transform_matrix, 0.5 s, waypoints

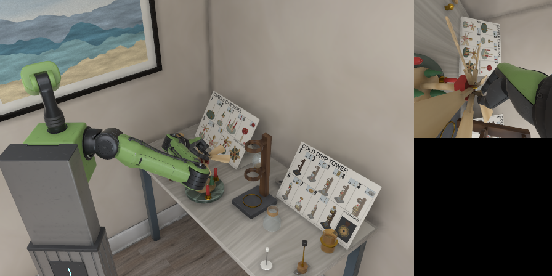R 398 -497 960, -7 -72 -69, 98 -17 9, 0, tips 15 35 124, 16 54 126, 7 44 65, -11 42 57. Base. Camera -1085 -627 2052, 83 7 -55, 6 -100 -4
matrix: 0.182 0.981 -0.068 0.398 0.672 -0.175 -0.720 -0.497 -0.718 0.085 -0.691 0.960; gripper: 0.000; thumb: 0.015 0.035 0.124; index: 0.016 0.054 0.126; middle: 0.007 0.044 0.065; ring: -0.011 0.042 0.057
base: 0.000 0.000 0.000

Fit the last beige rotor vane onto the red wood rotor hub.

matrix: 0.211 0.976 -0.046 0.399 0.704 -0.185 -0.686 -0.499 -0.679 0.112 -0.726 0.946; thumb: 0.016 0.042 0.122; index: 0.017 0.047 0.124; middle: 0.007 0.044 0.064
